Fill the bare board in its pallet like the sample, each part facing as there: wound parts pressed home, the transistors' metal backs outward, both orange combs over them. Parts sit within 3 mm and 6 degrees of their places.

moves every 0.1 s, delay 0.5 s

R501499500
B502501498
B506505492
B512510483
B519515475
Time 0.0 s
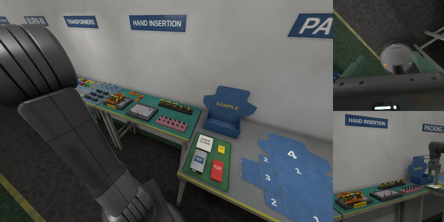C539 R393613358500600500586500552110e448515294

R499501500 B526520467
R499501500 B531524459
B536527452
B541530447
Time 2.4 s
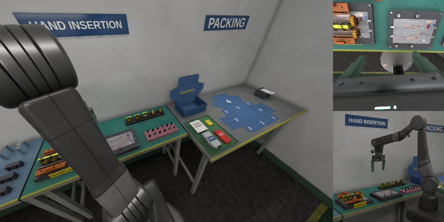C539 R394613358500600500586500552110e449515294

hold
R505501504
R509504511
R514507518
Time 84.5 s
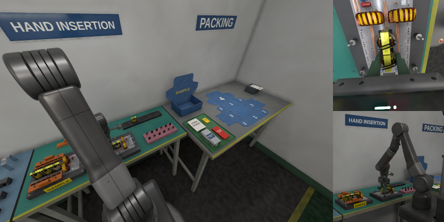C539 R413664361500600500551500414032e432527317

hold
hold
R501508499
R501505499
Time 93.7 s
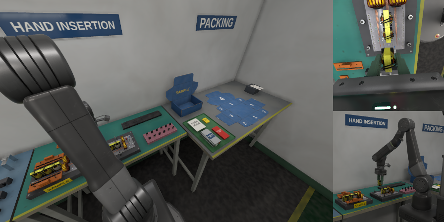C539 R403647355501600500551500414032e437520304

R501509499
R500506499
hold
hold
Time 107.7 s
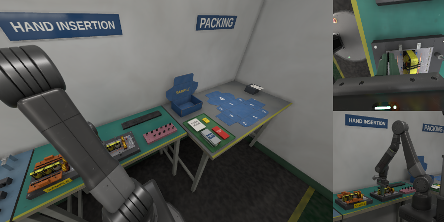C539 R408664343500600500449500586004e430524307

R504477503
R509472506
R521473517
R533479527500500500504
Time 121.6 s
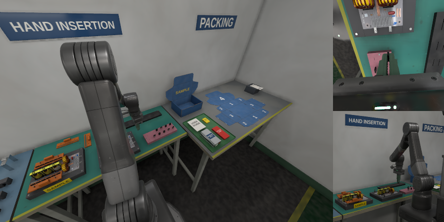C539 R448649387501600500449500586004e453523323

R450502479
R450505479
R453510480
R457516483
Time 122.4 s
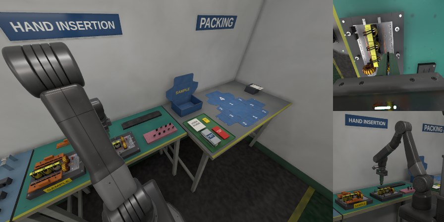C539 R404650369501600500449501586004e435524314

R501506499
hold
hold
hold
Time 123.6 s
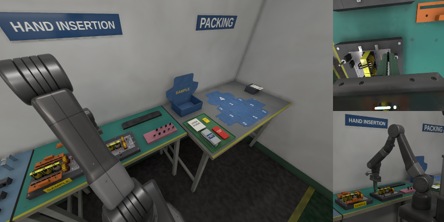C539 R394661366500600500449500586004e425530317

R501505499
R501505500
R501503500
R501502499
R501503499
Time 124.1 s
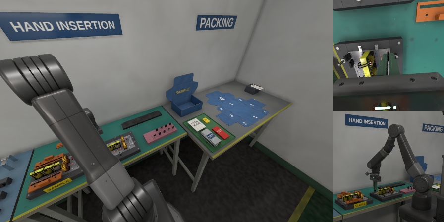C539 R395661366500600500449500586004e425530317

R501503499
R501503499
hold
hold
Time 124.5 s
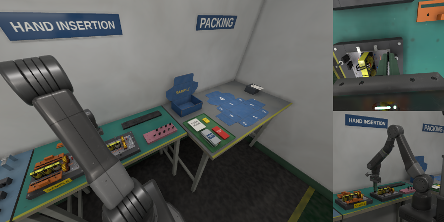C539 R395663366500600500449500586004e424531318

hold
R501500500500500500510
R501500500500500500506
hold
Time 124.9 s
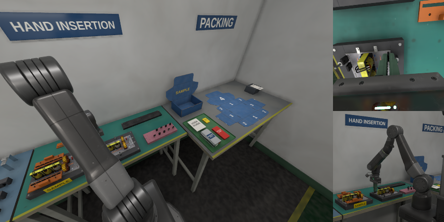C539 R395664366500600500449500586004e424532318

hold
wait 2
R501495499
R501489499
R504482500
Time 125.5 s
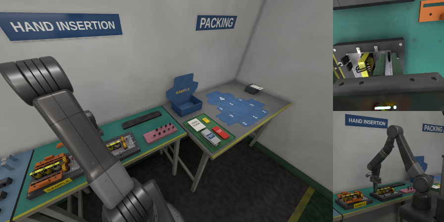C539 R395664366500600500449500586009e423532319

R510475502
R522473505
R537476509
R547482512500500500504
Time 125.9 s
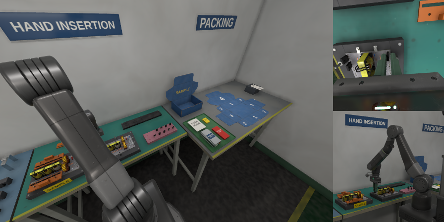C539 R395663366500600500449500586009e425531317

R551488513
R552494513
R553498513
R553501513
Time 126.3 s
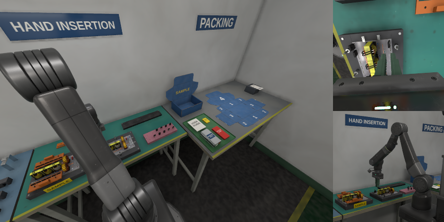C539 R404652368500600500449500586009e434525314

R552502513
R552503513
R553503513
R553505513
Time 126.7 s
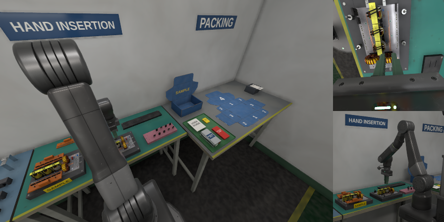C539 R426649374500600500449500586013e445522315

R552506513
R550508513
R548511513
R542515510
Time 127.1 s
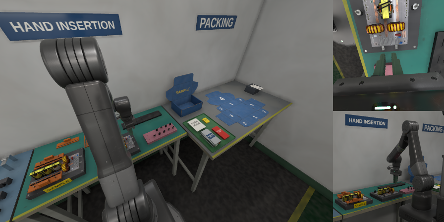C539 R449650380499600500449500586013e454522319

R531517507
R518517504
R508514502
R502508500
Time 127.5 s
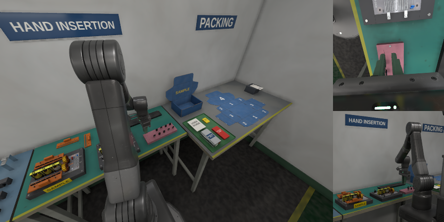C539 R471654385499600500449500586013e463524327

hold
hold
hold
hold
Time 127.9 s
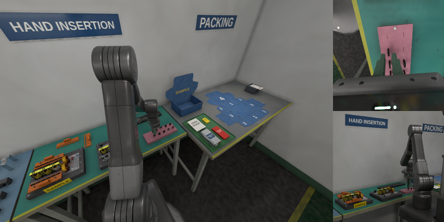C539 R480661388500600500449500586013e467528334

hold
R498500498
hold
R499499499
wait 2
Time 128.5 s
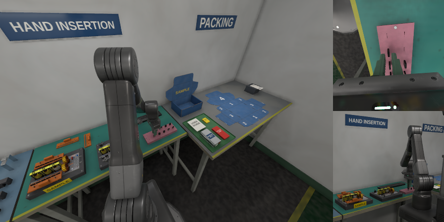C539 R480662388500600500449500586013e467529335

R500504499
R500508499
R500509499
R500508499
R500506499
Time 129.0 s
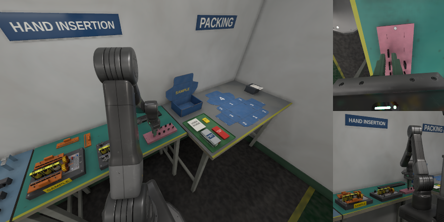C539 R480662388500600500449500586013e467529335

R500503500
R499501499
R499500499
R500500499
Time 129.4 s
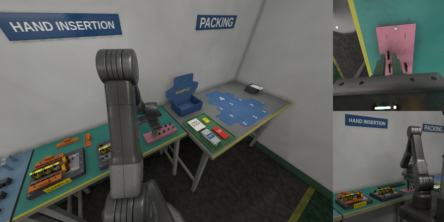C539 R480666387500600500449500586013e466530338

R500500499500500500487
hold
hold
R500499499
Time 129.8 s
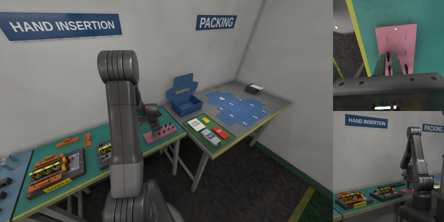C539 R480667388500600500449500586013e466531338

hold
hold
R500498499
R500493499
R498486498
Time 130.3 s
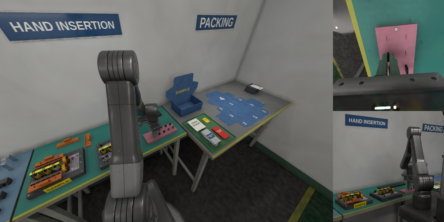C539 R480667388500600500449500586004e466531339

R492479495
R484475489
R472475481
R463478475
R457482472
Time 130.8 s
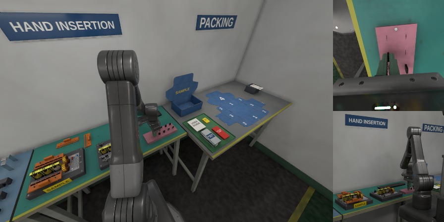C539 R480666387500600500449500586004e466530336

R455485471
R455488470
R455490470
R454492471
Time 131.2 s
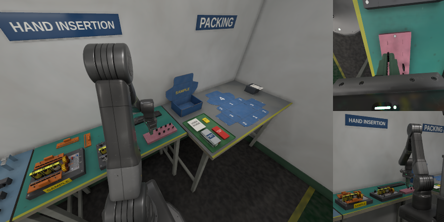C539 R471656382500600500449500586004e462523324

R454494471
R454498471
R455502471
R457509473
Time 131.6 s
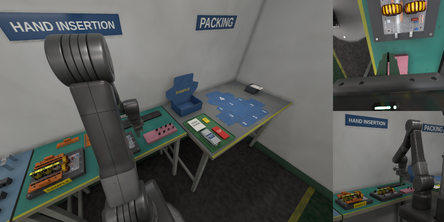C539 R451650370501600500449500586004e455518311

R461516475
R472523483
R485526490
R494521496
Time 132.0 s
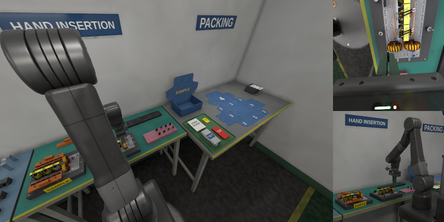C539 R432648358501600500449500586004e450517303

R498513499
R500506500
hold
R501500499
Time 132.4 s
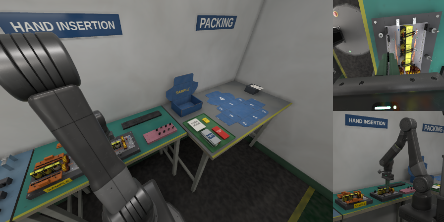C539 R417655349501600500449500586004e440520305

hold
hold
hold
R501500500
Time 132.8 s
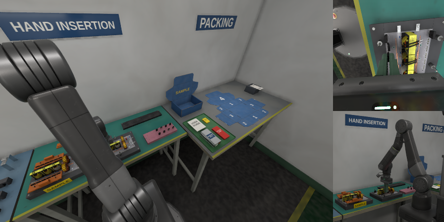C539 R416661349500600500449500586004e437522308

hold
hold
R501499500
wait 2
R500503500
R500505500
R501505500
R501504499
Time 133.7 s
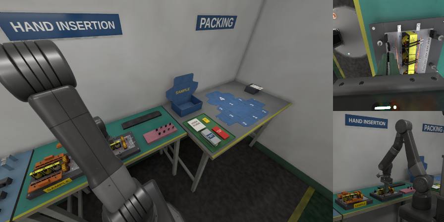C539 R416661349500600500449500586004e437522308

R501503499
R500503499
R500503500
R500503500
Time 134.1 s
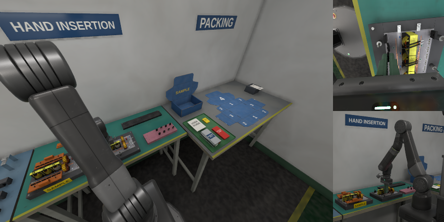C539 R417662349500600500449500586004e436522309

hold
hold
hold
R501499500500500500510
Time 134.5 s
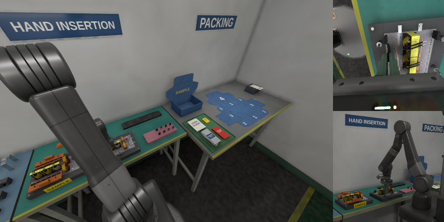C539 R416664349500600500449500586004e434523310

R501499500500500500506
hold
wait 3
R501497499
R501491499
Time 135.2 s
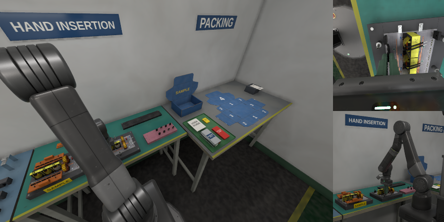C539 R416664349500600499449501586005e434523310

R504483502
R509477507
R518476514500500500504
R529479523
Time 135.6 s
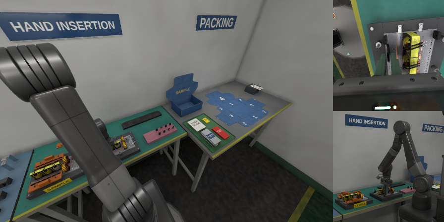C539 R417664349500600500449501586009e434523310

R537483530
R541489532
R541494532
R541497533
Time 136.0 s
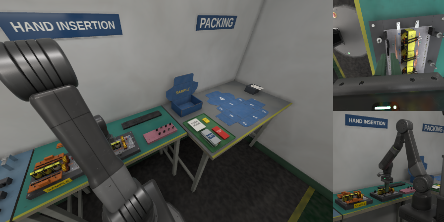C539 R419657351500600500449500586009e442519306

R541498533
R541499533
R541500533
R541502533
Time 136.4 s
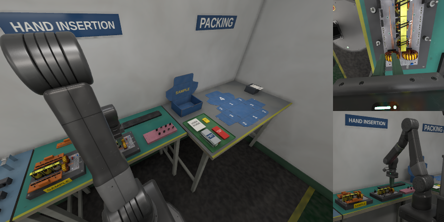C539 R435650364500600499449500586013e451519310

R541504533
R541505532501500500500
R539508531
R537512530
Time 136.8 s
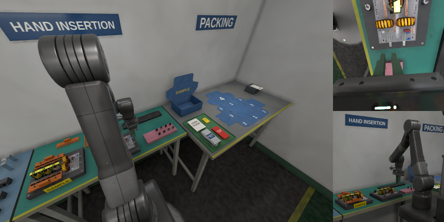C539 R453649378500600499449500586013e457521319

R531516525
R522520517
R512519509
R505514503
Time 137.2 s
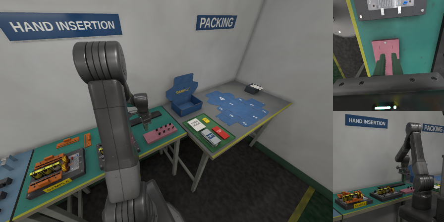C539 R471651392499600500449500586013e464526331

R501507499
hold
hold
R499499499
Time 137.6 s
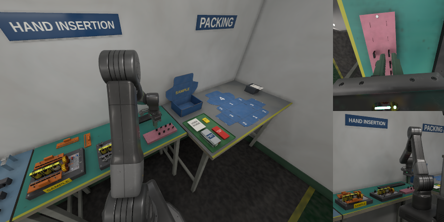C539 R482659402499600500449500586013e468533341

hold
hold
hold
R499499498
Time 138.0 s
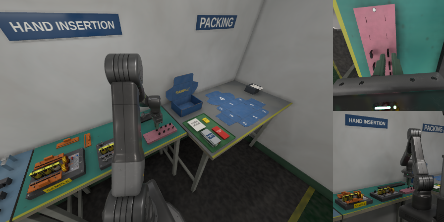C539 R483662402500600500449500586013e468534343

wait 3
R500503498
R500507498
R500509499
R500508499
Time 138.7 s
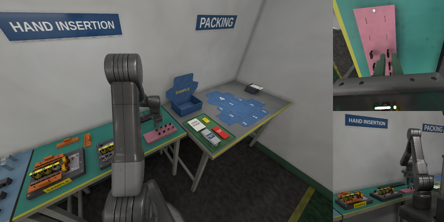C539 R483662402500600500449500586013e468534342

R500506499
R500503499
R499501499
hold
R500499499500500500487
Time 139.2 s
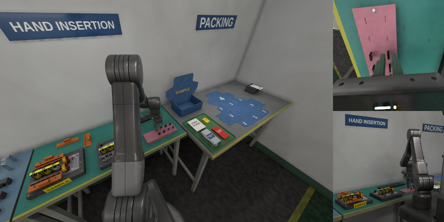C539 R483666402500600500449500586013e468536345

R500499499
hold
hold
hold
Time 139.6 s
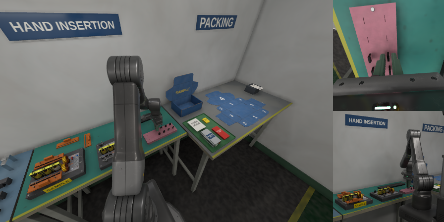C539 R483667402500600500449500586013e468536345

hold
R500496498
R500489498
R495482497
